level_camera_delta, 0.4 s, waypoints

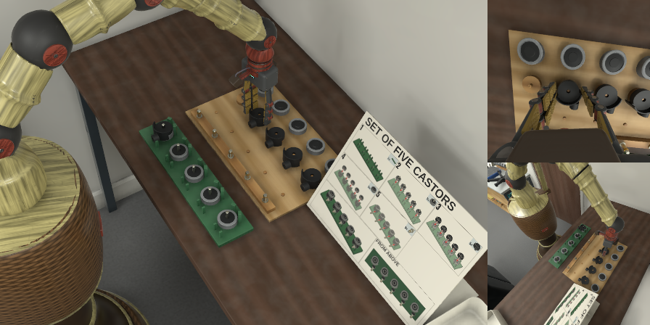R 34 1451 1385, 0 100 0, 65 0 -76, 55. Base. Camera 1491, 0 77 64, 100 1 0

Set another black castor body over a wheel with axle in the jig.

R500496500501500500491 B501500500
